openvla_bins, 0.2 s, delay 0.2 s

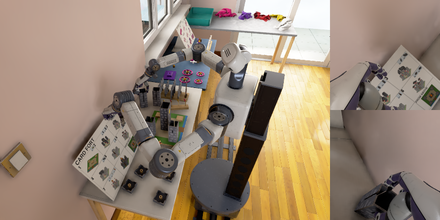R -166 -132 1582, 2 76 65, -96 19 -19, 53, tips 15 12 124, 24 80 125, 6 80 126, -10 40 66, -21 39 60. L -252 55 1111, 2 76 65, 83 35 -43, 74, tips 15 -3 124, 24 -91 126, 7 -91 125, -10 -40 66, -21 -39 59. Base. Camera 1060, -2 -76 -65

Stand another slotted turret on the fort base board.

128 129 128 128 128 128 93 129 132 127 128 127 128 128 127 127 128 128 127 128 128 125 128 128 128 128 128 128 196 128 128 128 128 128 128 128 128 128 128 128 128 128 128 128 128 128 128
